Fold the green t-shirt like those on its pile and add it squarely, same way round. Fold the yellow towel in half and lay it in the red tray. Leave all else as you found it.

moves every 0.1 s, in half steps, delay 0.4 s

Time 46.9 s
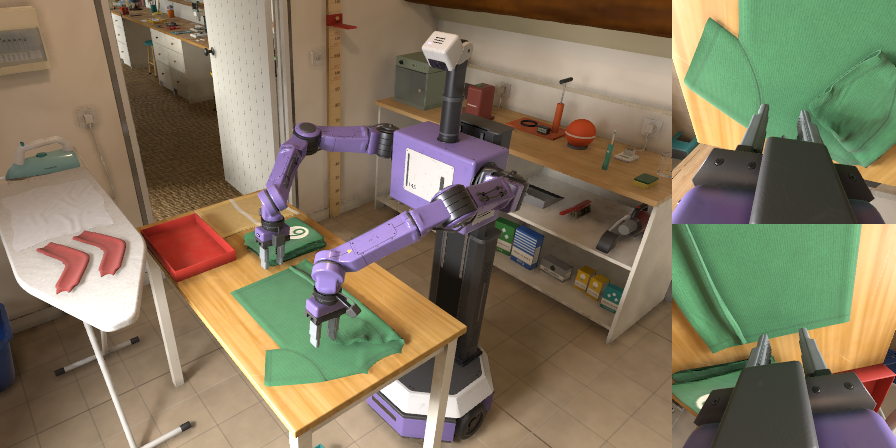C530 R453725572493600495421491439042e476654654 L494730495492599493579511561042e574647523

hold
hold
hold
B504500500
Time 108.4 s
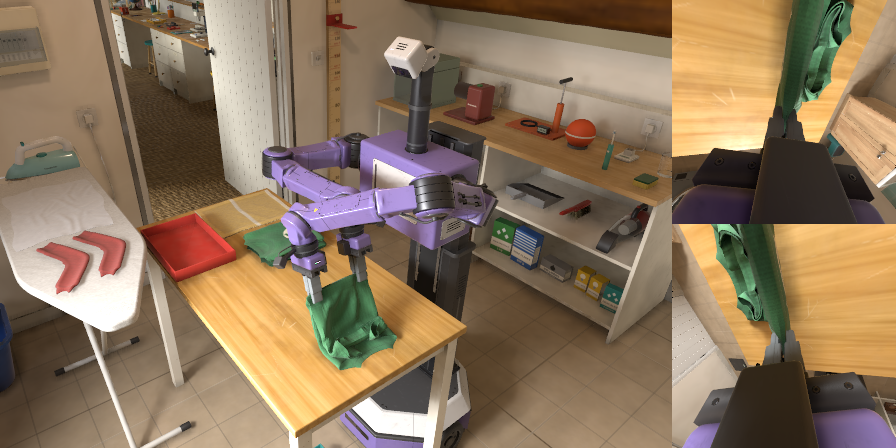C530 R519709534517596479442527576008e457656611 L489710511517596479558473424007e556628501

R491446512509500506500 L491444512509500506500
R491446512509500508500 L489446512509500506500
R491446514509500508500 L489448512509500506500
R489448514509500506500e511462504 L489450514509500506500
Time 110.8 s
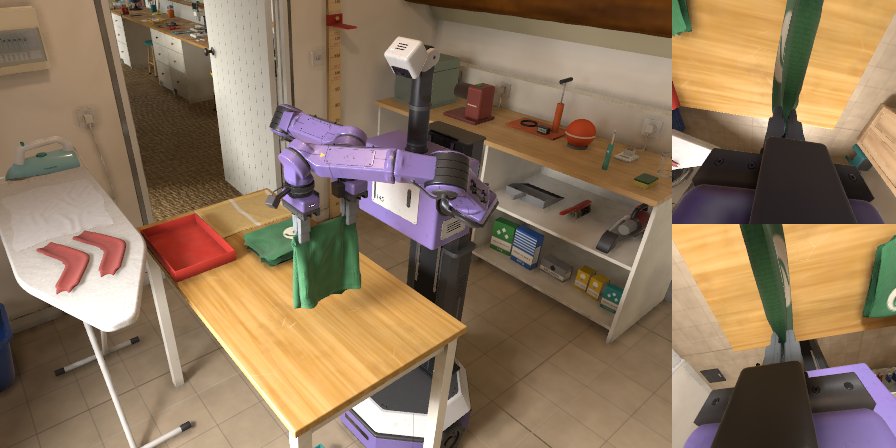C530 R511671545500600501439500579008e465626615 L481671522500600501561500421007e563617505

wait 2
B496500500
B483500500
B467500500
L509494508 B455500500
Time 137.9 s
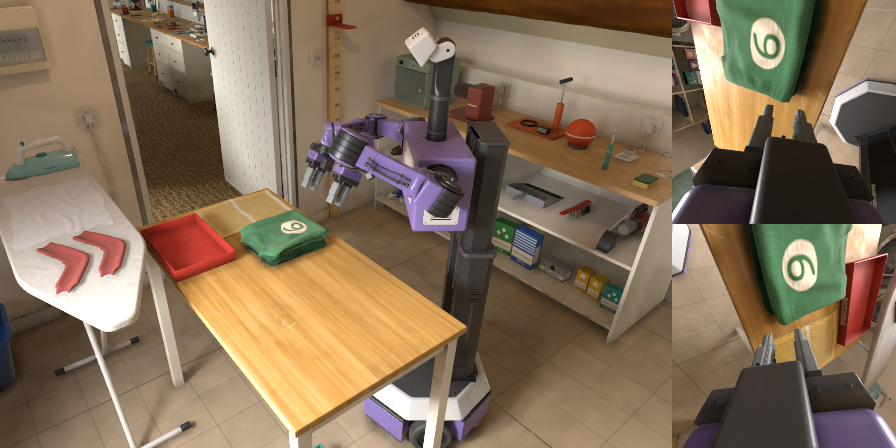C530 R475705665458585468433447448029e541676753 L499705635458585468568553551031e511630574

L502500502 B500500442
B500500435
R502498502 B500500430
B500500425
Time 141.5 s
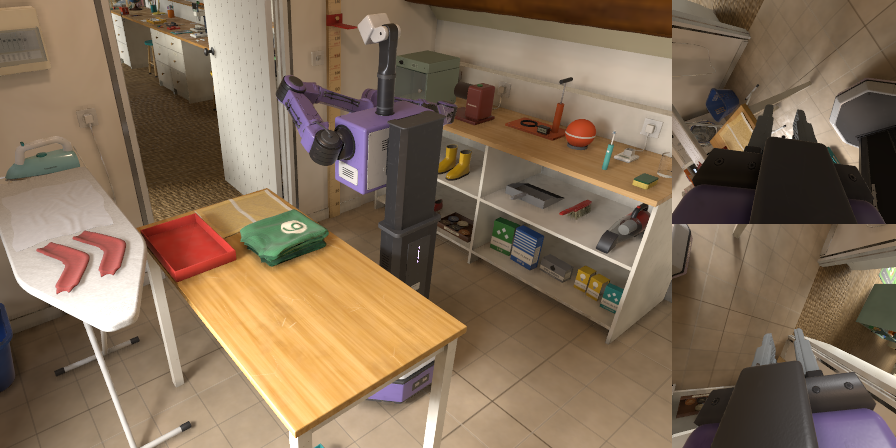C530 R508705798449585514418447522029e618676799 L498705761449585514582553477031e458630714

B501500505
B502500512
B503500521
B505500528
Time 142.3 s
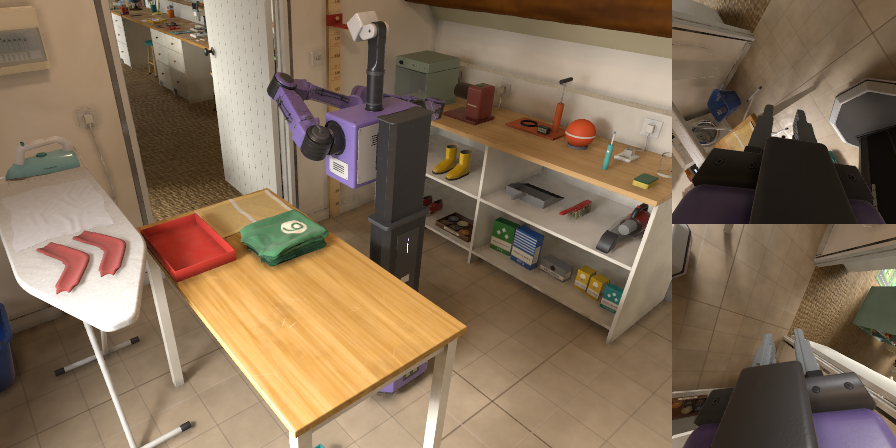C530 R497705806448585512418447520029e607676811 L489705769449585512582553480031e449630721

B511501558
R496500499 B512501563
B513501567
B513501570
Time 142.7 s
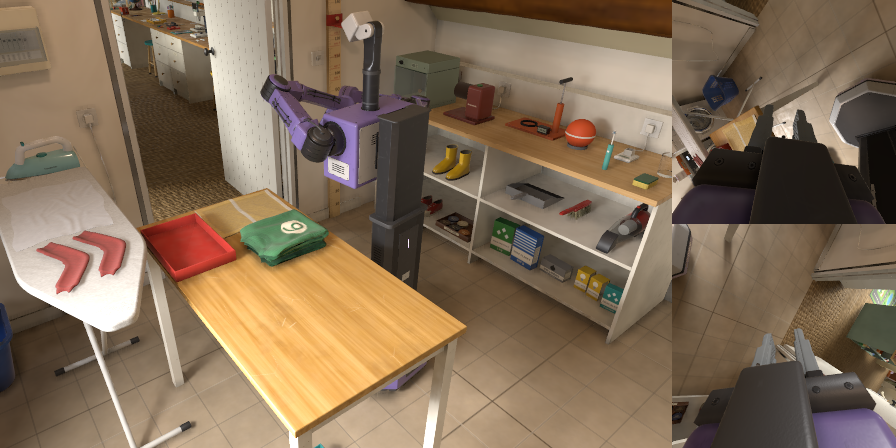C530 R482705802447585506416447510029e590676820 L478705764447585506584553490031e444629713

B514501574
B515501578
L498500498 B516501581
B516501583
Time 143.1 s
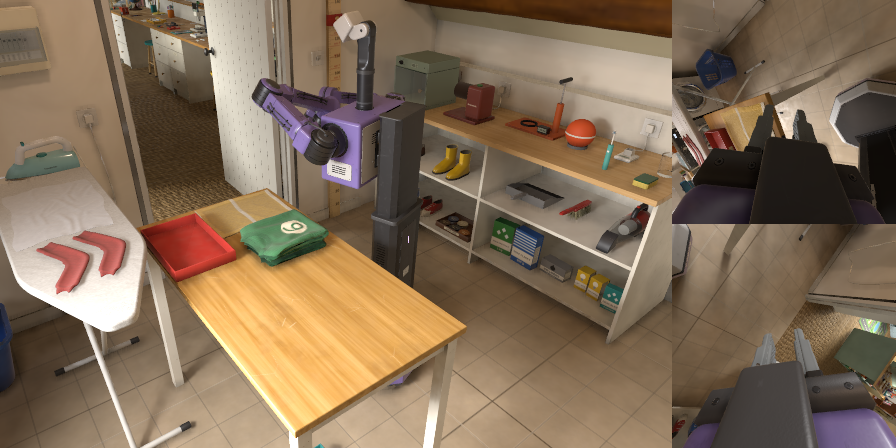C530 R459705793447585497415447495029e562676830 L462705755447585496585553506031e438629698

B516501585
B516502586
B516502587
B517502586
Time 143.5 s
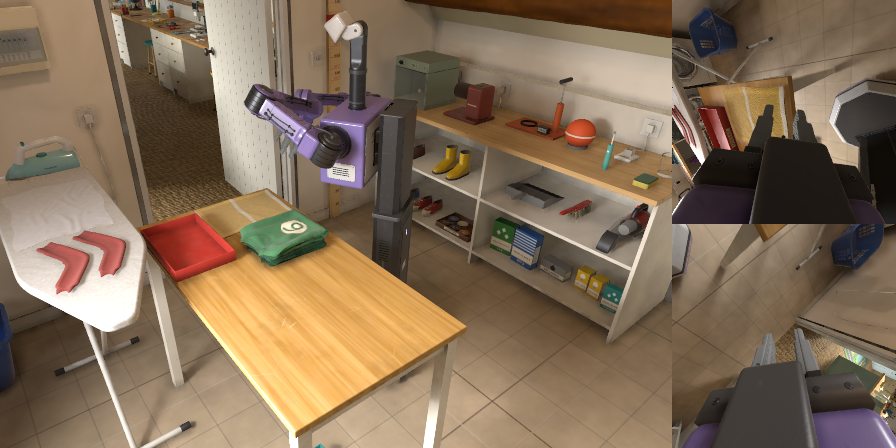C530 R434705776449585485419447475029e526676835 L445705740449585484581553525031e435629679

B517502584
B516502583
B515502581
R502498498 B515502579
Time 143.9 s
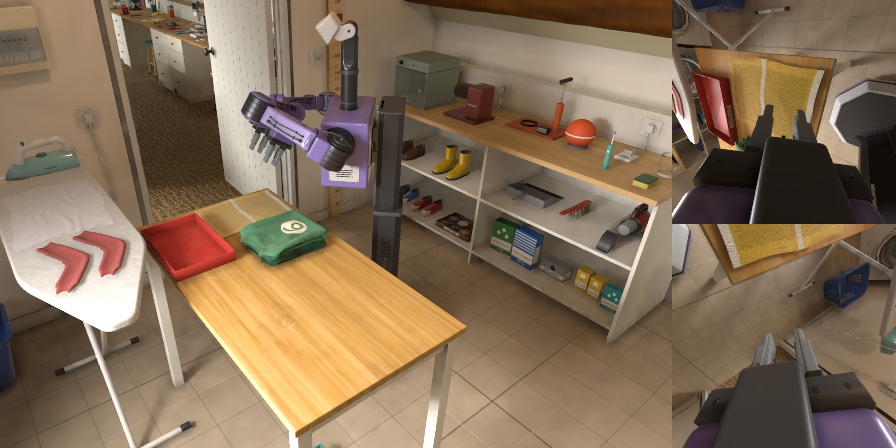C530 R411705751455585472428447456029e485676831 L431705718455585472572553545031e437629657

B515501576
B514501572
B513501569
B512501565
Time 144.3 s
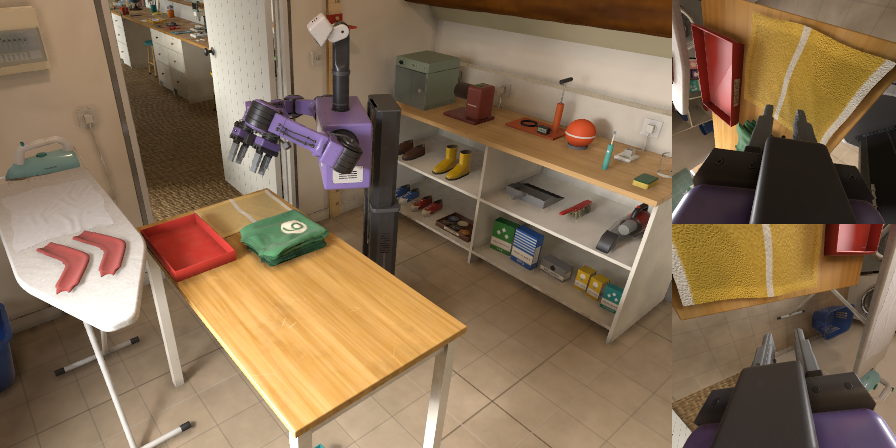C530 R396705721463585462441447439029e447676818 L423705694464585462559553561031e444629636

B511501560
B510501554
B509501549
R502500502 L500500502 B508501543
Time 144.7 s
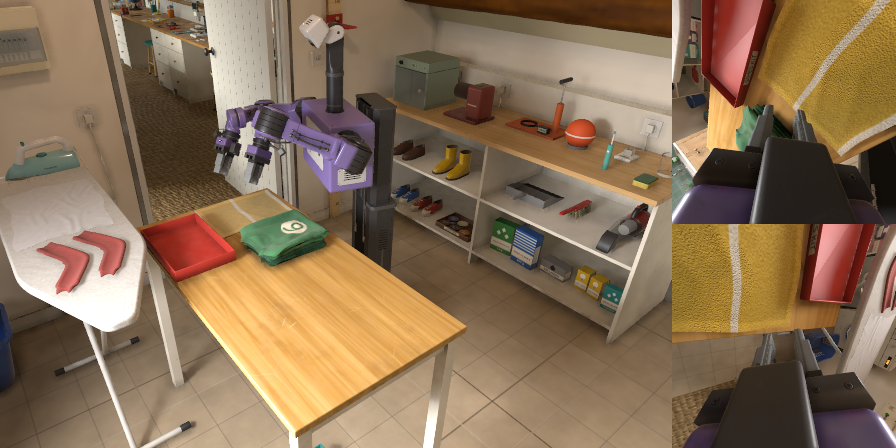C530 R389705692473585455456447428029e418676798 L421705673473585455544553573031e454629621

B507501537
B506501530
R500498502 B505501523
L500498502 B503501516
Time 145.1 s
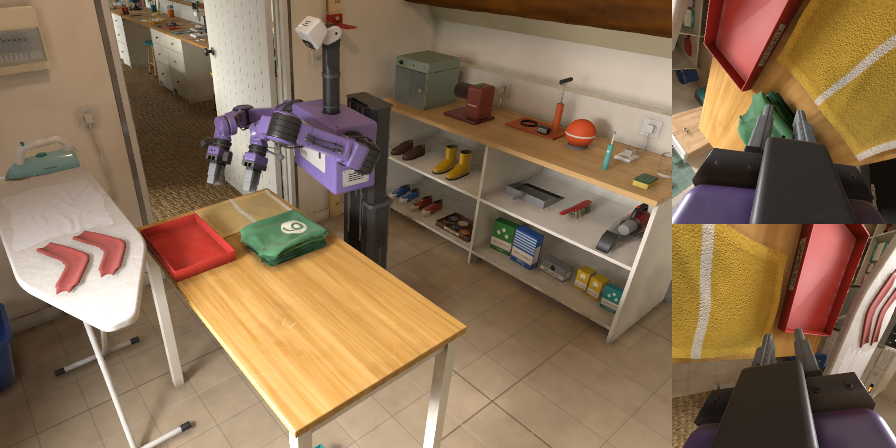C530 R388705670480585451468447421029e399676779 L423705656480585451532553579031e464629610

R499498504 B501501510
hold
hold
R500500500
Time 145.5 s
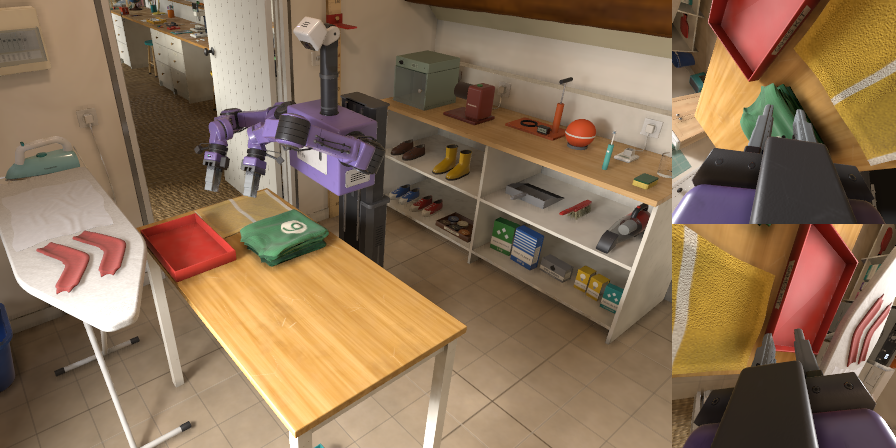C530 R389705658485585449476447419029e390676768 L425705647485585449524553581031e470629606

L500500500
hold
hold
hold
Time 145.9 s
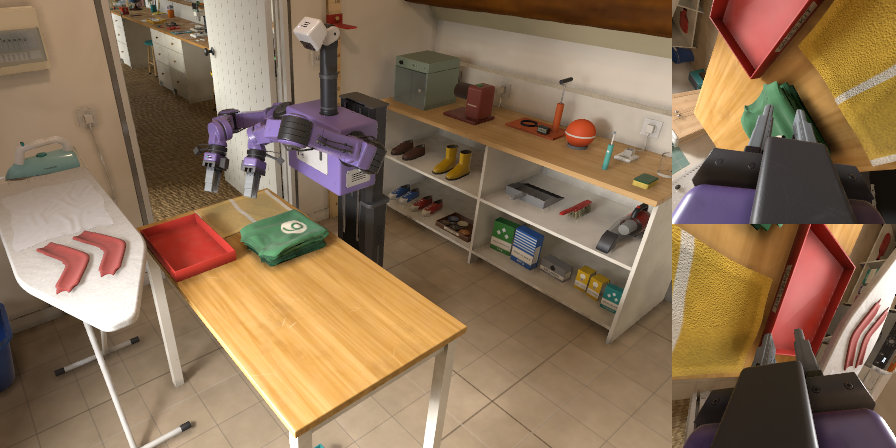C530 R389705656486585449477447418029e388676766 L426705646486585449523553582031e472629605

R502506511502504498500 L499506504502504498500 B500500500
R504514521507508495504 L498514508507508495503
R506520532509512494500 L499520514509512494500
R509524537512514492506 L499524516512516492506
R509526543512518492500 L500528520512518492500
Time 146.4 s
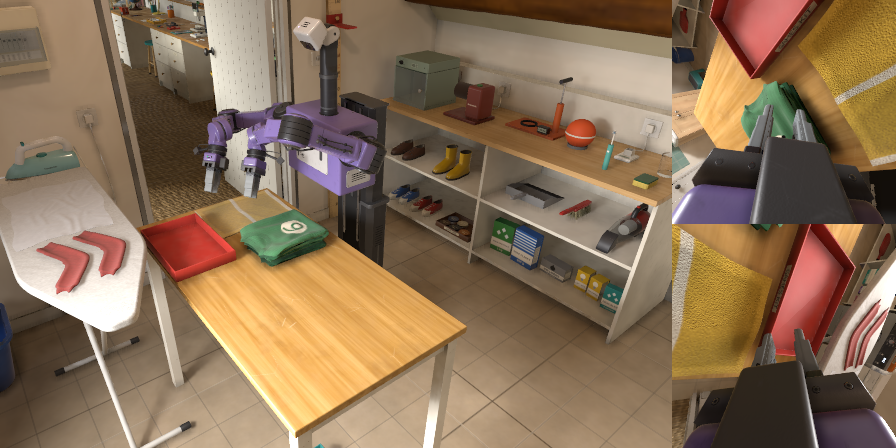C530 R389705656486585449477447418029e388676766 L426705646486585449523553582031e472629605

R510530547514520491503 L498530520514518491508
R512534552517520489500 L499534522516520491500e492550478
R511534553517520489503 L497534524517520489503e493556476
R511536555517522489500 L499538524517522489500
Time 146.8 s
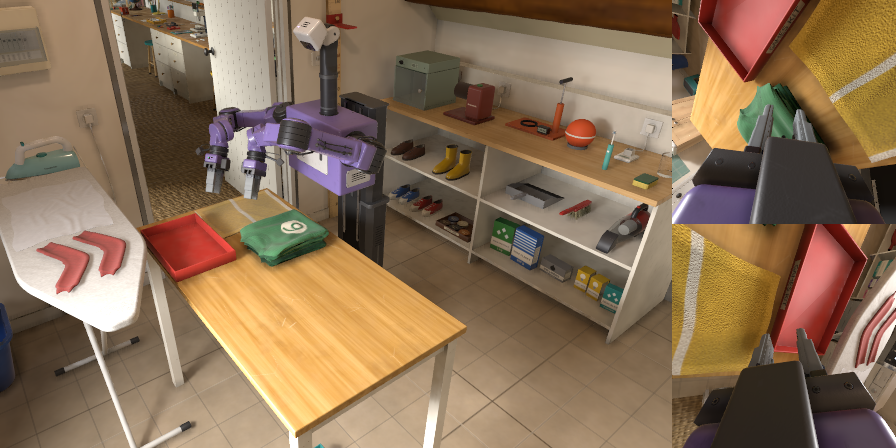C530 R390708661486587454471452418035e389675768 L426708648486588454529548583031e471633603

R512538558519524490503 L499536526517524489503
R514538560519524488500 L499538526519524490500
R514538560519524488503 L500538529519524488503
R514538560519524488500 L499538526519524488500
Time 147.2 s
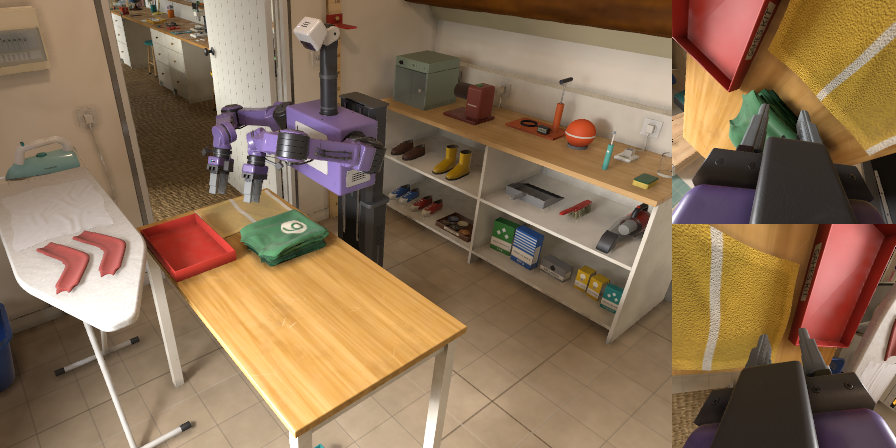C530 R392713669486592463459461418041e391673772 L425713652486592463541539582042e470640600

R514538560519524488500 L499538526519524490500e498562489
R514536558519522488500 L499536524519524490500
R514534558517522487505 L501536525517522489505
R513534554517520489500 L501534525517522489500
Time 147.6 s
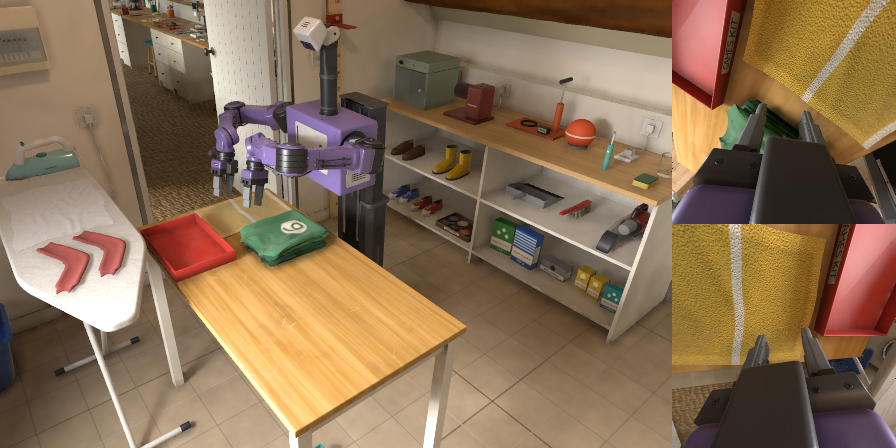C530 R394720679488596474445472421047e394671776 L425720656488596474555528579048e469649597

R512532552516520491500 L501532525514520491500
R512530548516518491500 L499528522514518491500
R511526543514518491503 L500526518514516493503
R510522539512516492500 L501524516512516492500e505540497
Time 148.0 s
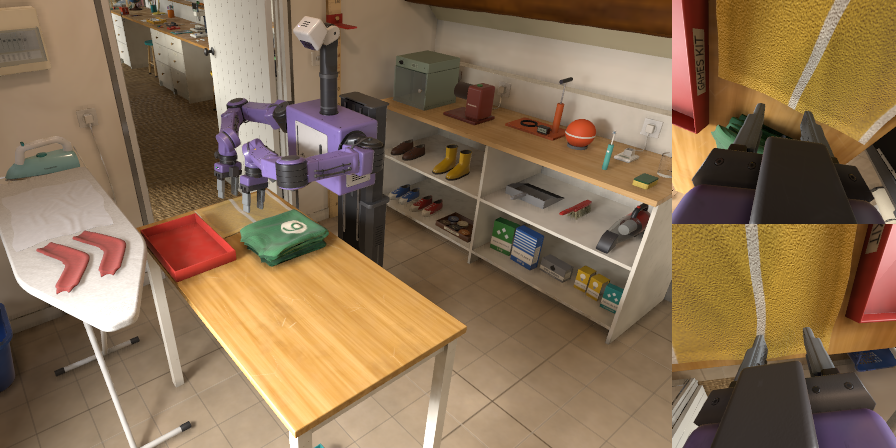C530 R396726689492599486433485427052e396669780 L425726660493599486567515573053e469659595

R507518532509514494500 L501520515511514494500
R506512522507508495500 L500514508
R504506511
hold
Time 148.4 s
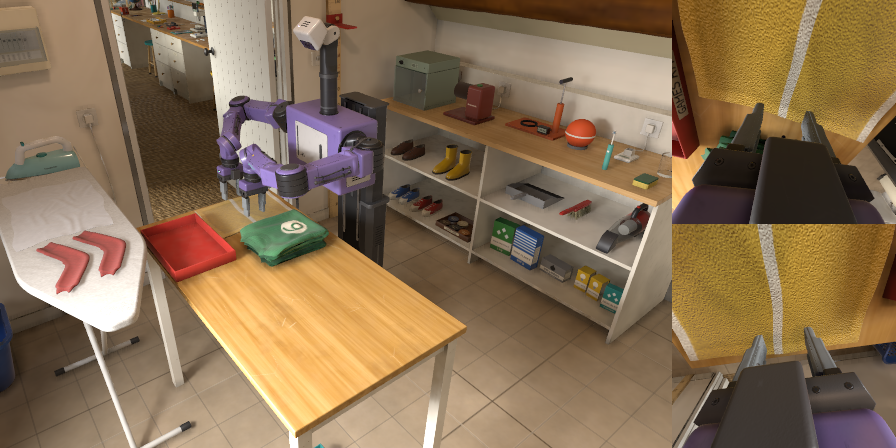C530 R398731697497600495425495434055e398668783 L425731664497600495575505566056e469666595

L500500500
R500500500
hold
R500504500 L500504500
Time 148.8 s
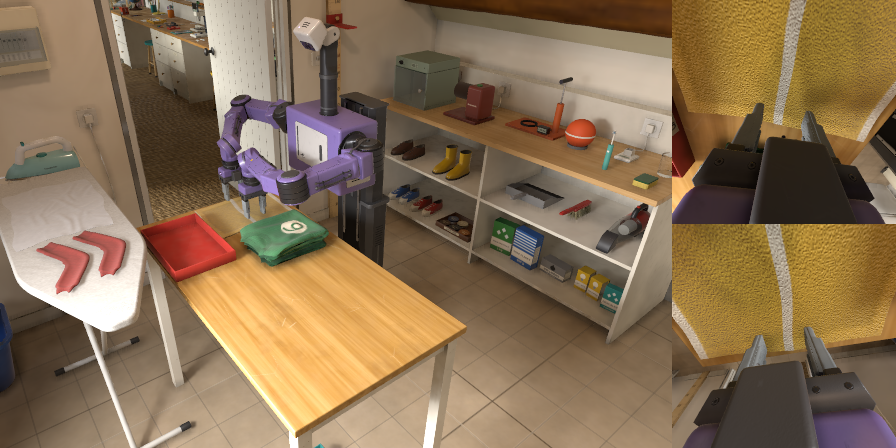C530 R399734701500600500421500439055e400668785 L425734666500600500579500561056e469670595

R500512500 L500512500
R500520500 L502520500
R500528500 L502526500
R500530498 L502528500
R500528498 L500528500500500498500
R500522498 L500520500
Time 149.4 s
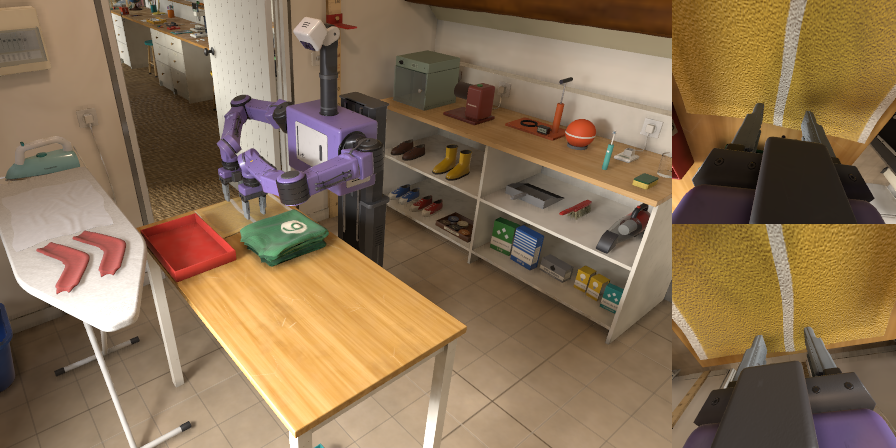C530 R399735702500600500421500439055e400668785 L425735666500600500579500561056e469671595

R500516500 L500512500
R500510500 L502506500
R500508500 L502506500
hold
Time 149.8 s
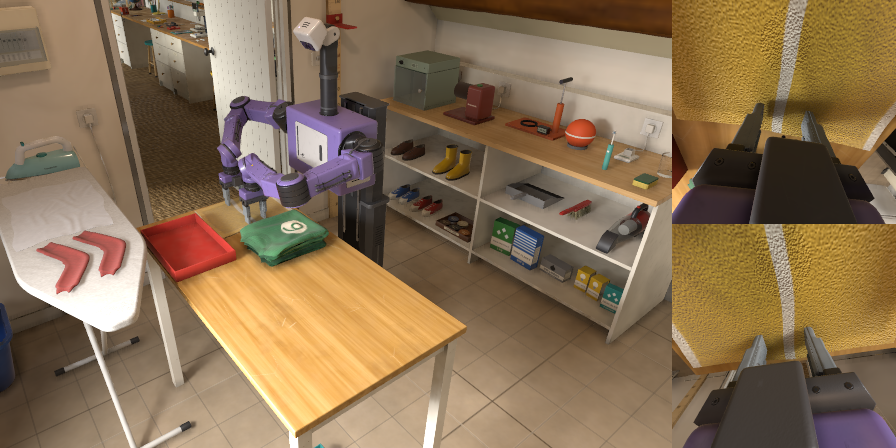C530 R399740701500600500421500439055e399669784 L425740666500600500579500561056e469673596

R500506500
R500504500 L500504500
hold
hold
hold
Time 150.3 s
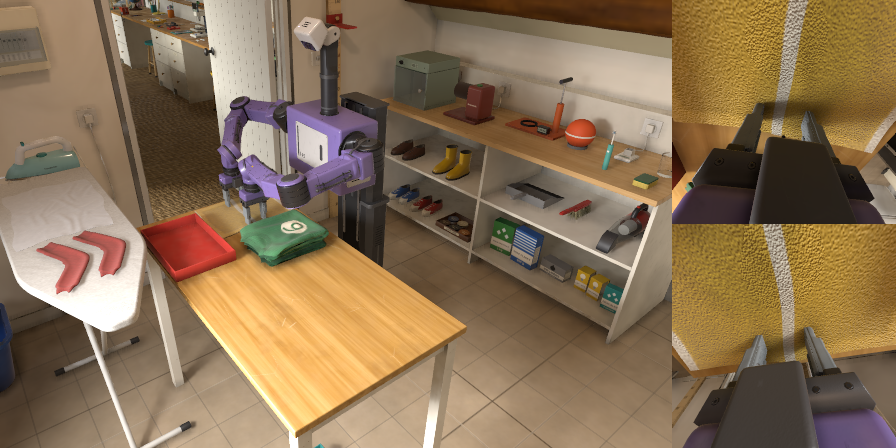C530 R399741701500600500421500439055e399669784 L425740666500600500579500561056e469673596

R500504500500500500495 L500504500500500500495
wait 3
R500506500500500500495 L500506500500500500495
L500504500
R500504502
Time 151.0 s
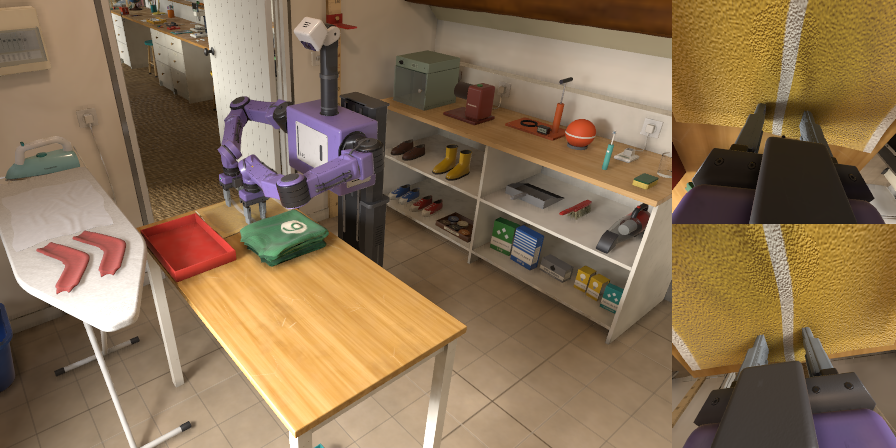C530 R399740701500600500421500439051e399669784 L425740666500600500579500561051e469673596

hold
R500504500500500498495 L500506500500500498495
hold
R500506500
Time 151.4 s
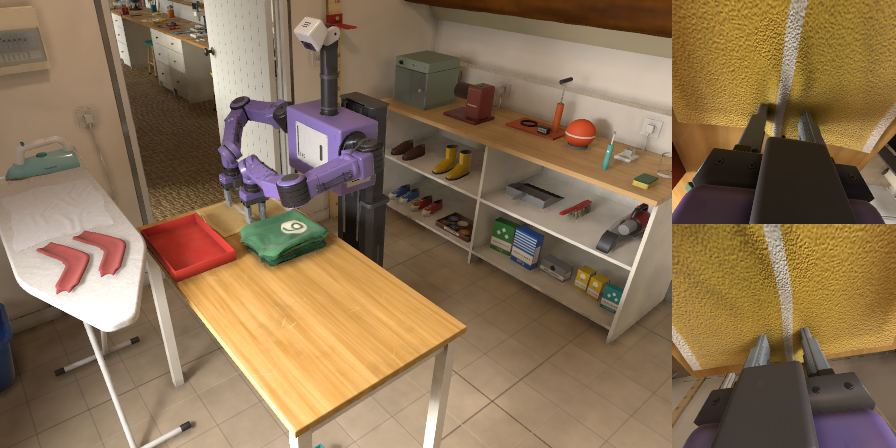C530 R399741701499600500421500439046e399669784 L425740666500600500579500561046e469673596

R500506500500500500500 L500504500
R500504500
hold
hold
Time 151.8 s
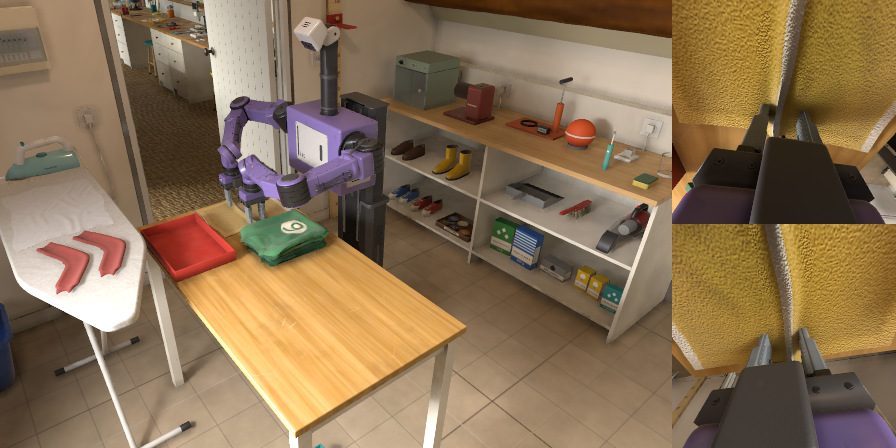C530 R399741701500600500421500439041e399669784 L425740666500600500579500561041e469673596

L500506500
hold
hold
L500504500
hold
hold
L500506500
hold
hold
L500504500
hold
R500506500
L500506500
R500504500
hold
hold
L500504500
hold
hold
L500506500
hold
hold
hold
L500504500
R500506500
hold
R500504500 L500506500
hold
hold
hold
hold
L500504500
hold
hold
L500506500
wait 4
R500506500 L500504500
hold
R500504500
L500506500
R500504500500500500494 L500506500500500500494
hold
hold
hold
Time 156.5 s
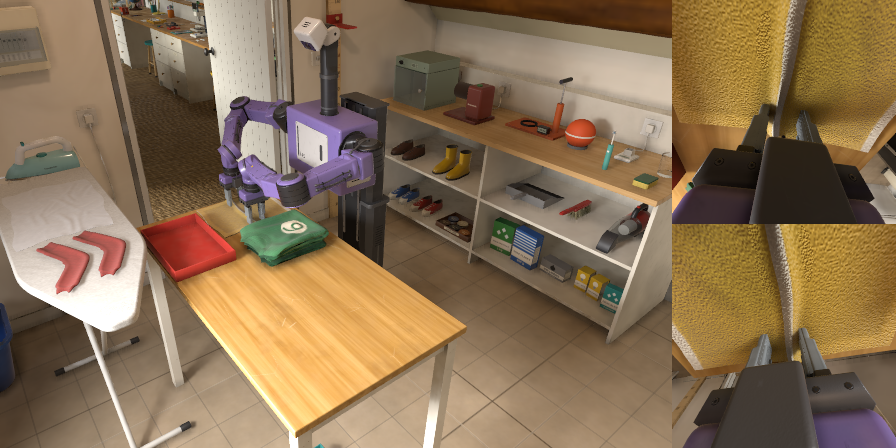C530 R399740701500600500421500439041e399669784 L425740666500600500579500561041e469673596

R500506502500500500495 L500504500500500500495
hold
R500504502
L500506500
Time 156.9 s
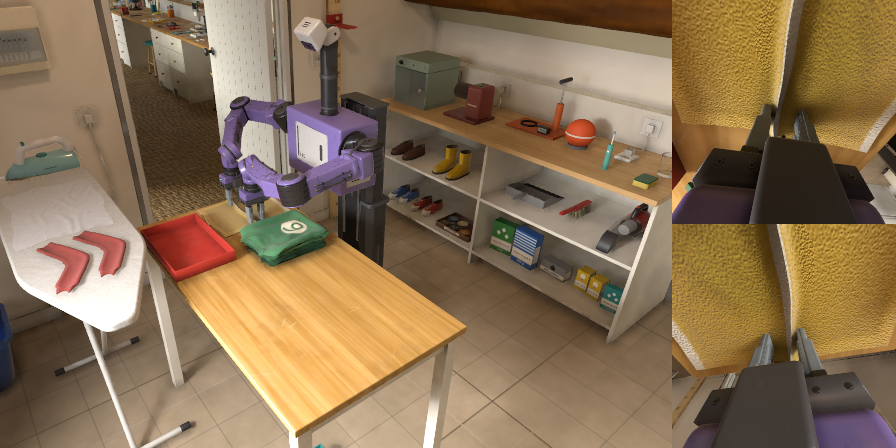C530 R399740701500600500421500439035e399669784 L425740666500600500579500561035e469673596

R498504502500500498495 L500506500500500500495
hold
R498506500
hold
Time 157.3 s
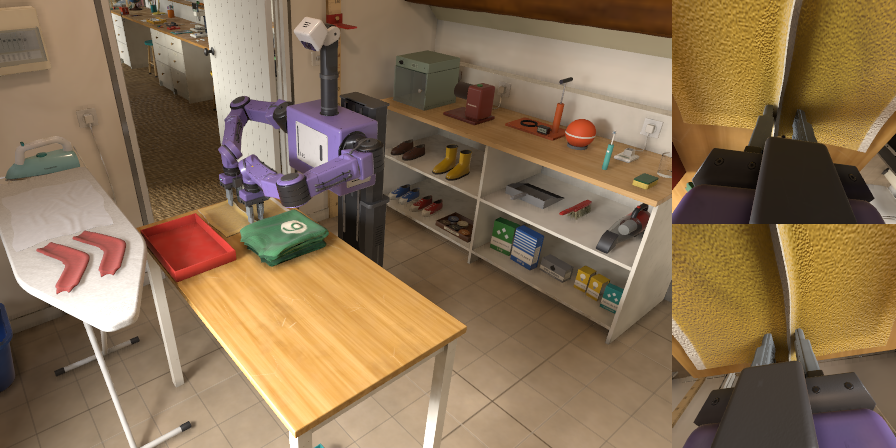C530 R399740701499600500421499439030e399669784 L425740666500600500579500561030e469673596

R498504500500500500495 L500504498500500498495
hold
L500506498500500498497
hold
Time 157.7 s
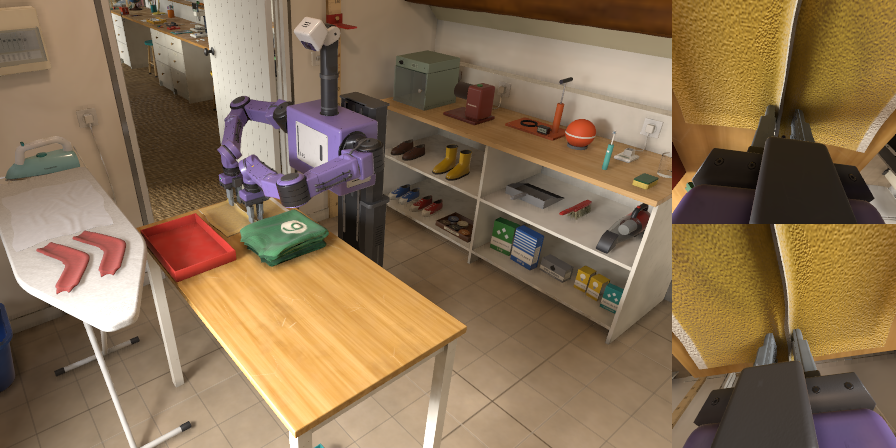C530 R399741701500600500421500439026e399669784 L425740666500600500579500561026e469673596

R500506502500500500494 L500506500498500500497
hold
R498504502
hold
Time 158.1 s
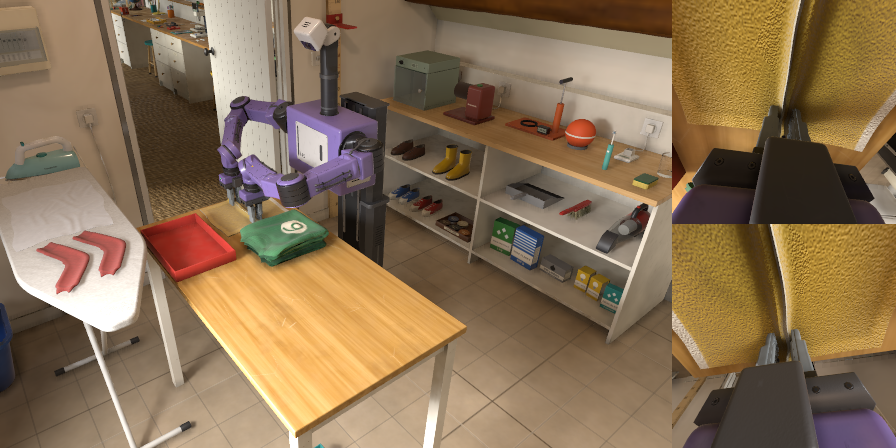C530 R399740701500600500421500439021e399669784 L425740666500600500579500561018e469673596

R498506500500500500495 L498506498500500500495
hold
R498504500500500500497
hold
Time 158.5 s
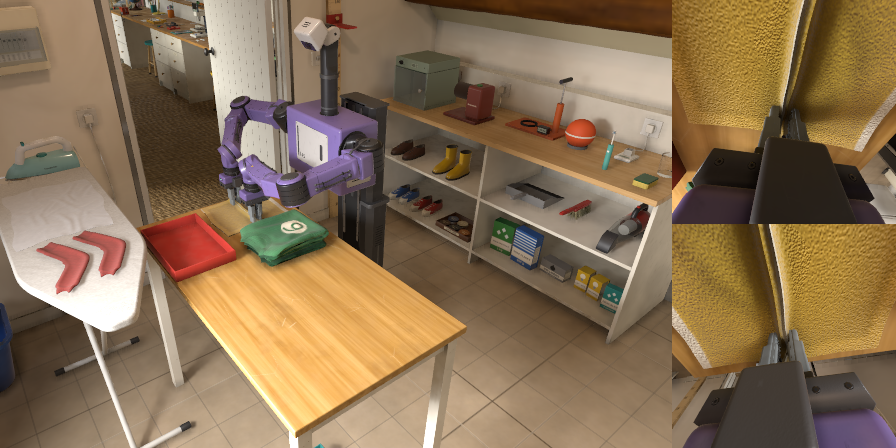C530 R399740701500600500421500439015e399669784 L425740666500600499579500561015e469673596

L500504498500500498496
hold
R498506500500500500497 L500506498
L500506500500500500500
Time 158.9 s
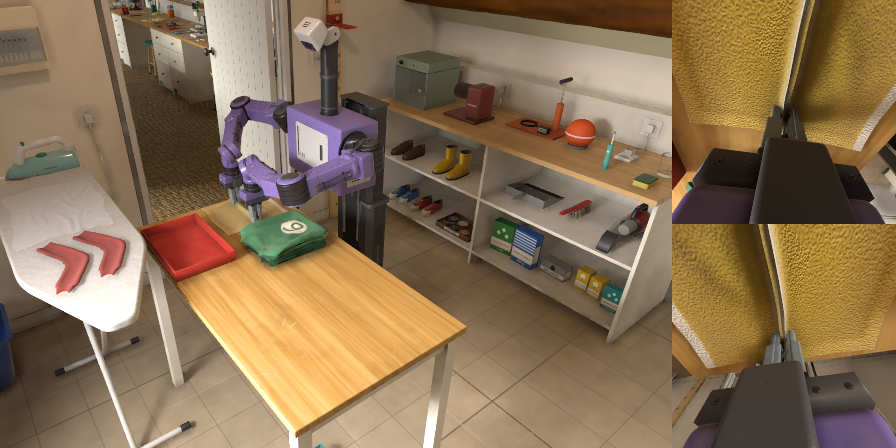C530 R399740701500600500421500439009e399669784 L425740666500600500579500561011e469673596

hold
R498504500
hold
hold
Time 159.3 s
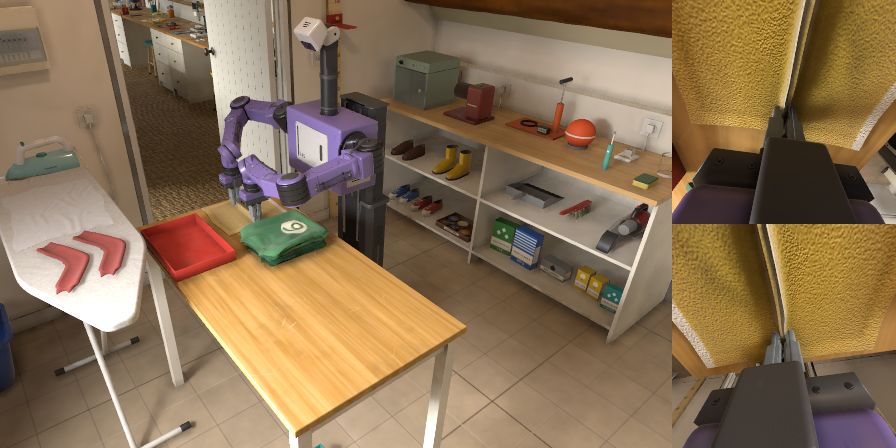C530 R399740701500600500421500439007e399669784 L425740666500600500579500561008e469673596

hold
hold
R498506500
hold
hold
R498504500
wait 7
R500506500
hold
hold
R498504500
hold
hold
hold
L500504498
hold
L500506498
R498506500
hold
R500504500
hold
hold
hold
R498506500
hold
R498504500
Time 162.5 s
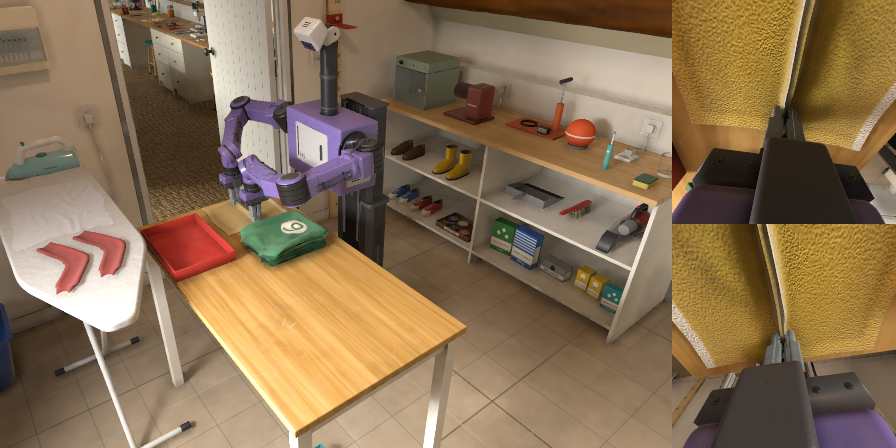C530 R399740701500600500421500439007e399669784 L425740666500600500579500561008e469673596

hold
hold
hold
hold
hold
R498506500
hold
hold
R498504500
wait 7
R500506500
hold
R498504500
hold
hold
hold
hold
hold
R500494500 L500494498
R500482500502500500500 L500482498
R498470500 L498470500
R500460500 L500460500500498500500
R500456500 L500456500e498476500
R500454500 L502452500e498474500
